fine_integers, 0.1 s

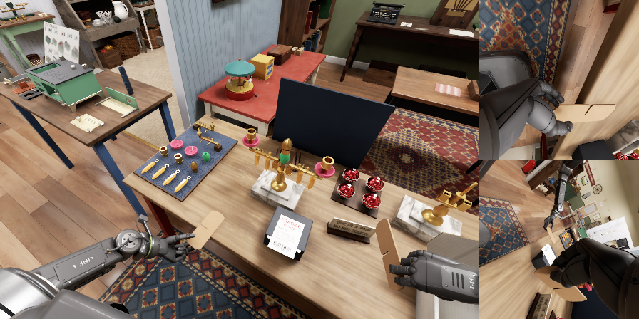R 344 -235 231, 34 15 -93, -4 99 14, 0, tips 13 32 104, 20 42 105, 5 45 105, -9 36 47, -18 35 43. L 363 262 2, 62 -78 -8, 11 -1 99, 36, tips 13 -15 104, 20 -63 106, 6 -63 106, -9 -34 55, -18 -33 50. Base. Head 18 46. Camera 128 25 690, 66 22 -72, 31 -95 0
34376,-23504,23106,-165,27825,2111,0,1326,3223,10393,2035,4235,10514,506,4514,10467,-884,3620,4725,-1833,3473,4258,36324,26246,202,15491,6141,4440,3604,1302,-1480,10449,2030,-6347,10559,558,-6342,10551,-859,-3412,5514,-1826,-3290,5007,0,0,0,3145,8024

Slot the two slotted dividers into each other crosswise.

34381,-23492,23106,-166,27823,2112,0,1565,4151,10079,1831,3634,10265,515,4102,10238,-901,3639,4720,-1806,3473,4251,36408,26162,161,15499,6142,4433,3645,1309,-1487,10449,2018,-6381,10553,555,-6346,10548,-863,-3407,5507,-1781,-3339,4975,2,-5,-1,3142,8024
